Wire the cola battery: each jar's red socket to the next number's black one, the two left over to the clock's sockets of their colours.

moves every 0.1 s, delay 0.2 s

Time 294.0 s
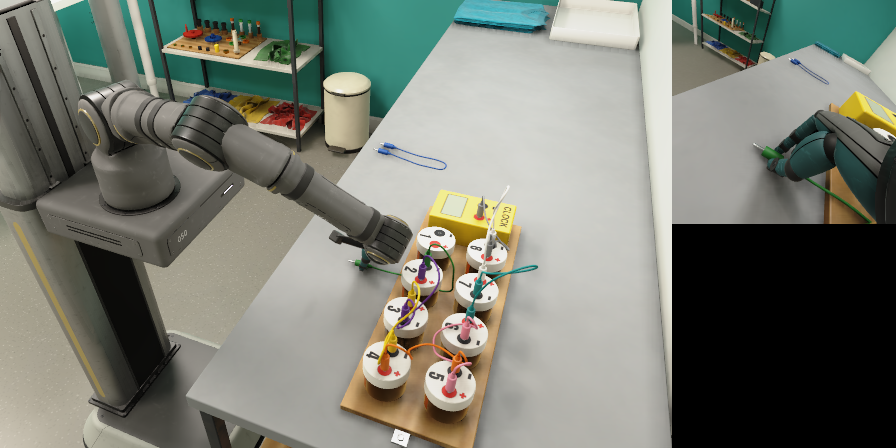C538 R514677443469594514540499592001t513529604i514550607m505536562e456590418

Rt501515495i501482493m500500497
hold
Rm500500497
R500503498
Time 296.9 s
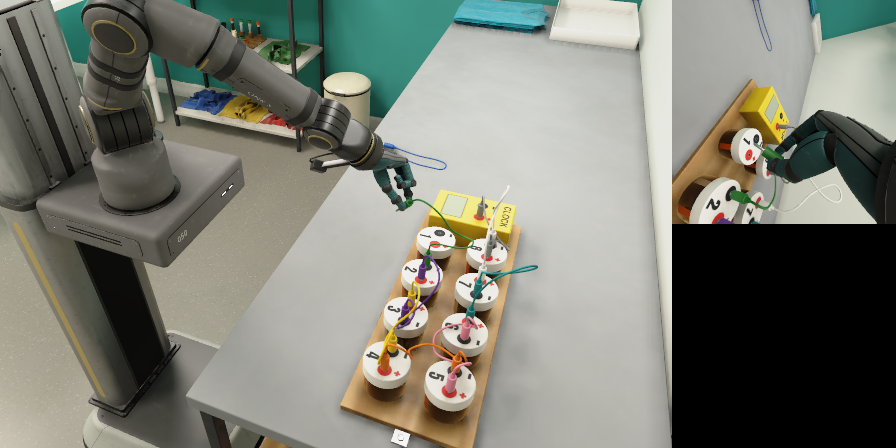C538 R532637441543582462566501575002t513529604i513549606m506537554e433552428

R526500500475511475500t500513496i502487495m500500499e532512521
R523506500477510479500t501514495i503485495e535519513
R518515499481509483500t502516494i503484494
R513523499486507488500t502517494i503483494
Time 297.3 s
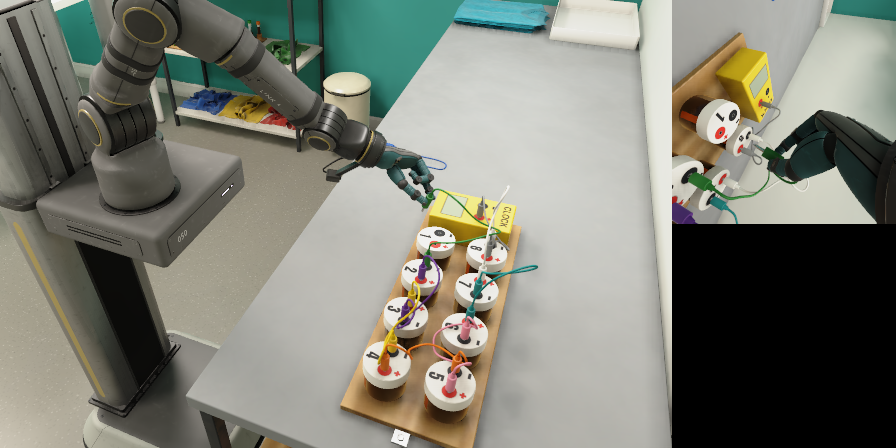C538 R541635441556555438574500567001t512529605i513549606m506537553e440552437

R508530499490504492500t502514495i502485494
R504534500494502495500t502512496i501486495
R502533500496501497500t502508498i499491497
R501529500498501498500
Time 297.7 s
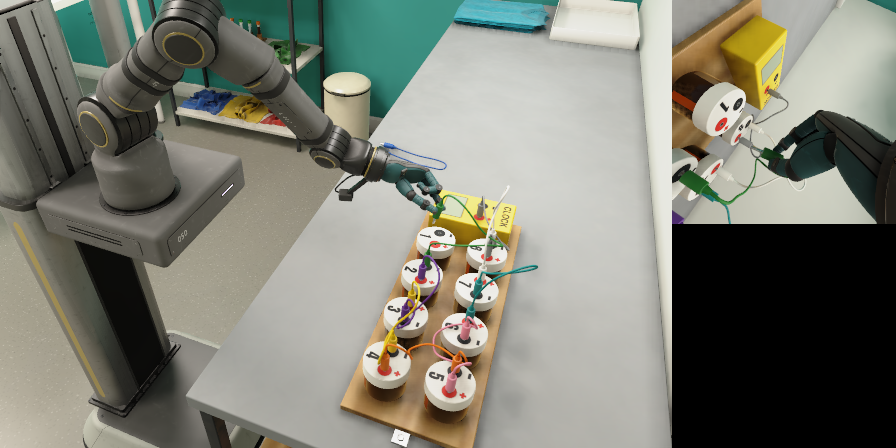C538 R545641440557538427579500562001t512529604i516549606m506537553e450560438

R501519499m500500501
Rt502509497
hold
hold
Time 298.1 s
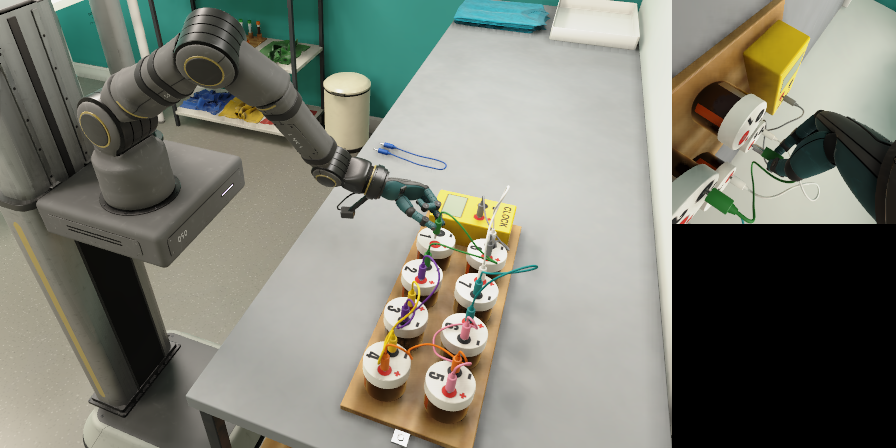C538 R545649440557534426579500561002t513528605i513549606m506537553e456567437

hold
R500504500499500498500
R499508501497500496500
R499510501
